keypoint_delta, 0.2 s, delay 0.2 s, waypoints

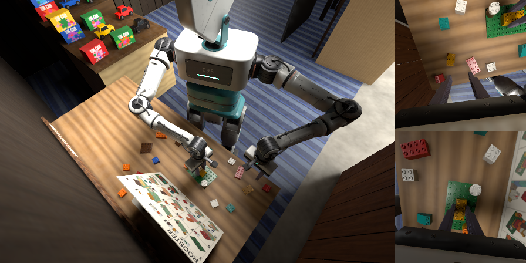R -25 913 351, 1 100 -1, -73 0 -68, 30. L 225 855 312, 0 100 0, -68 0 74, 52. Base. Camera 938, -4 84 54, 100 4 0

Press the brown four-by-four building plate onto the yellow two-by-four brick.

R501500500514501515483501486 L500500501501501499501500499 B500500500
